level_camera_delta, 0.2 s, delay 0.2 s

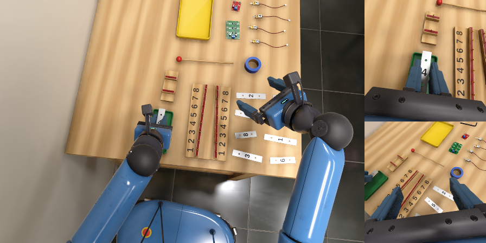R 204 662 256, -40 69 61, 80 -7 60, 94. L -58 792 220, 10 76 64, 99 0 -16, 19. Camera 1660, 1 96 26, 100 -1 0

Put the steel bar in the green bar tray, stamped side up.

R500500500 L497518483499501500481
